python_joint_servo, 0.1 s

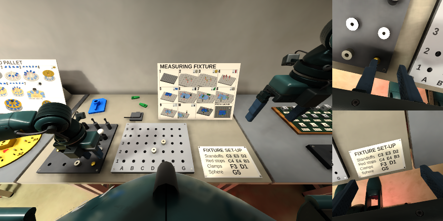R joints 113 75 -88 125 -71 106 -127, 332 -306 242, 0 0 -100, 0 -100 0, 110. L joints 95 77 -107 139 -98 81 -115, 294 271 70, 0 -1 -100, 5 -100 1, 36. Torso joints 399. Base. Head 0 44. Camera 111 0 480, 72 0 -69, 0 -100 0
right.servo_j([1.964, 1.305, -1.537, 2.179, -1.246, 1.845, -2.222])
right.gripper.move(0.110)
left.servo_j([1.656, 1.341, -1.859, 2.421, -1.708, 1.412, -2.009])
left.gripper.move(0.036)
torso.move(0.399)
base.move(0.000, 0.000, 0.000)
head.move(0.000, 0.767)

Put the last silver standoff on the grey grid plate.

right.servo_j([1.964, 1.304, -1.537, 2.179, -1.247, 1.846, -2.221])
left.servo_j([1.641, 1.519, -1.859, 2.397, -1.728, 1.421, -2.242])
